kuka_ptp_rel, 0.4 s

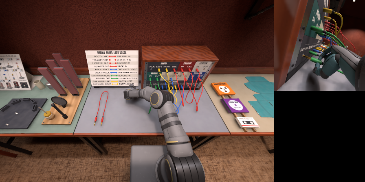R joints -6 73 33 70 75 -96 -13, 602 47 45, 52 -43 -73, -5 -88 48, 2, tips 15 27 90, 16 47 92, 5 38 53. Torso joints 561. Base. Head 0 49. Camera 18 159 711, 66 0 -75, 0 -100 0

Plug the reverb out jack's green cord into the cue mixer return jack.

PTP_REL {A1 -0.17, A2 0.29, A3 -0.09, A4 -0.88, A5 -0.06, A6 0.19, A7 -0.53}
GRIP(0.3)
